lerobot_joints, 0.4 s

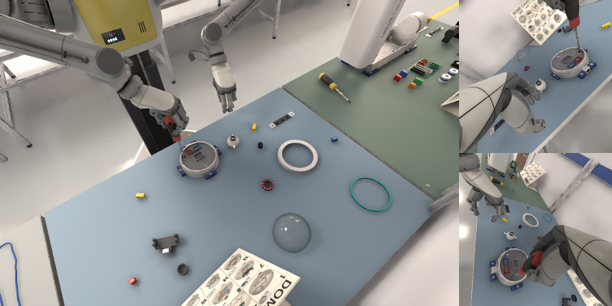R joints 113 52 -115 117 -111 25 -124, 513 -39 200, 0 1 -100, 66 75 1, 26, tips 15 28 134, 25 69 135, 7 70 135, -11 65 132. L joints 85 67 -104 141 -148 65 -79, 432 192 94, 0 0 -100, -98 20 0, 42, tips 14 -22 134, 26 -80 135, 7 -80 135, -11 -44 71. Torso joints 781. Base. Camera 1014 -154 705, -50 31 -81, 57 82 -4
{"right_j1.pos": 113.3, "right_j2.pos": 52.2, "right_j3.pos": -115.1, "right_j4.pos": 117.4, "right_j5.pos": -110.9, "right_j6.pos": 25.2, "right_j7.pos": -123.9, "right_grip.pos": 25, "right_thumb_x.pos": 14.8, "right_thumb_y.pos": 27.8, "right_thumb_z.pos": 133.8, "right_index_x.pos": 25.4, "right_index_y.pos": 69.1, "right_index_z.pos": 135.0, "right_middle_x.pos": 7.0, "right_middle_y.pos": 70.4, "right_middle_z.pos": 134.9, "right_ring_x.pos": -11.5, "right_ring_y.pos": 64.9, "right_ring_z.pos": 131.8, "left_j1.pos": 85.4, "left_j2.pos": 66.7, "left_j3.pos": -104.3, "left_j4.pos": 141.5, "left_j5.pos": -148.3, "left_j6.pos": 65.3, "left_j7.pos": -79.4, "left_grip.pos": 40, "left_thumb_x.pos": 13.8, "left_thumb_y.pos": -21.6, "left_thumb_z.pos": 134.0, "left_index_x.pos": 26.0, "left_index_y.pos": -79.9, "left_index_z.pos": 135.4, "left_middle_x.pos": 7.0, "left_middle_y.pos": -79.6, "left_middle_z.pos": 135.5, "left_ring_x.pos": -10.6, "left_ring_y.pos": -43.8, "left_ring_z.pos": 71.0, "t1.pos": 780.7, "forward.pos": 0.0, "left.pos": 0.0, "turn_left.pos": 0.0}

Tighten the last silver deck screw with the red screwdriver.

{"right_j1.pos": 108.8, "right_j2.pos": 43.1, "right_j3.pos": -101.7, "right_j4.pos": 120.9, "right_j5.pos": -119.4, "right_j6.pos": 67.4, "right_j7.pos": -72.3, "right_grip.pos": 11, "right_thumb_x.pos": 8.8, "right_thumb_y.pos": 45.8, "right_thumb_z.pos": 128.8, "right_index_x.pos": 23.7, "right_index_y.pos": 58.0, "right_index_z.pos": 132.0, "right_middle_x.pos": 7.4, "right_middle_y.pos": 65.5, "right_middle_z.pos": 133.8, "right_ring_x.pos": -11.5, "right_ring_y.pos": 64.9, "right_ring_z.pos": 131.8, "left_j1.pos": 85.5, "left_j2.pos": 66.8, "left_j3.pos": -104.4, "left_j4.pos": 141.4, "left_j5.pos": -148.3, "left_j6.pos": 65.1, "left_j7.pos": -79.5, "left_grip.pos": 40, "left_thumb_x.pos": 14.0, "left_thumb_y.pos": -21.6, "left_thumb_z.pos": 134.1, "left_index_x.pos": 26.0, "left_index_y.pos": -79.4, "left_index_z.pos": 135.3, "left_middle_x.pos": 7.0, "left_middle_y.pos": -79.1, "left_middle_z.pos": 135.4, "left_ring_x.pos": -10.7, "left_ring_y.pos": -43.8, "left_ring_z.pos": 71.1, "t1.pos": 780.3, "forward.pos": 0.0, "left.pos": 0.0, "turn_left.pos": 0.0}
